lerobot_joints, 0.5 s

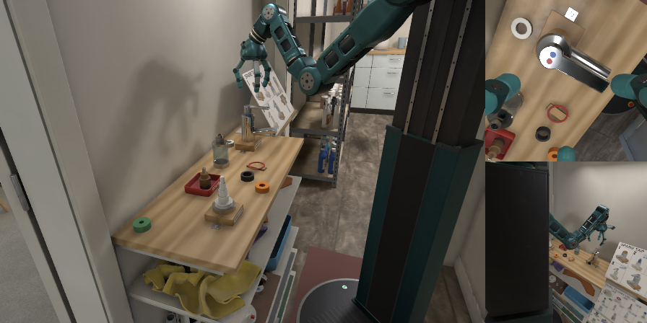R joints 77 39 103 19 -104 161, 223 -476 1154, 1 -1 -100, -67 74 -1, 88, tips 0 -53 152, 45 26 152, -45 26 153. Torso joints 811. Base. Camera 756 523 1381, -39 -82 -43, -90 44 -3
{"j1.pos": 77.4, "j2.pos": 38.8, "j3.pos": 102.7, "j4.pos": 19.4, "j5.pos": -103.8, "j6.pos": 161.3, "grip.pos": 60, "thumb_x.pos": 0.0, "thumb_y.pos": -52.9, "thumb_z.pos": 152.4, "index_x.pos": 45.0, "index_y.pos": 26.0, "index_z.pos": 152.3, "middle_x.pos": -45.3, "middle_y.pos": 26.2, "middle_z.pos": 152.5, "t1.pos": 811.1, "forward.pos": 0.0, "left.pos": 0.0, "turn_left.pos": 0.0}

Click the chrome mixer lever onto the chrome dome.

{"j1.pos": 77.4, "j2.pos": 39.4, "j3.pos": 109.4, "j4.pos": 19.6, "j5.pos": -111.2, "j6.pos": 164.1, "grip.pos": 61, "thumb_x.pos": 0.0, "thumb_y.pos": -53.7, "thumb_z.pos": 152.4, "index_x.pos": 45.9, "index_y.pos": 26.8, "index_z.pos": 152.2, "middle_x.pos": -46.9, "middle_y.pos": 26.8, "middle_z.pos": 152.5, "t1.pos": 811.1, "forward.pos": 0.0, "left.pos": 0.0, "turn_left.pos": 0.0}
